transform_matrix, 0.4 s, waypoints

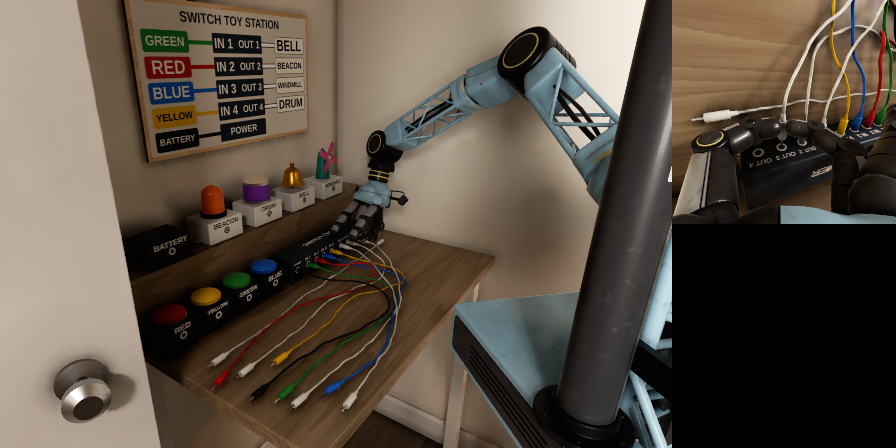R 787 214 36, -25 25 -94, -65 67 35, 3, tips 0 -15 159, 30 126 155, 0 11 161, -30 126 155. Base. Camera -346 504 528, 92 -17 -35, -18 -98 0
matrix: -0.718 -0.651 -0.246 0.787 -0.696 0.672 0.253 0.214 0.000 0.353 -0.936 0.036; gripper: 0.003; thumb: 0.000 -0.015 0.159; index: 0.030 0.126 0.155; middle: 0.000 0.011 0.161; ring: -0.030 0.126 0.155
base: 0.000 0.000 0.000

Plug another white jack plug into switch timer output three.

matrix: -0.718 -0.651 -0.245 0.795 -0.696 0.672 0.254 0.221 -0.001 0.352 -0.936 0.036; gripper: 0.000; thumb: 0.000 0.005 0.144; middle: 0.000 -0.021 0.136; ring: -0.030 0.126 0.156
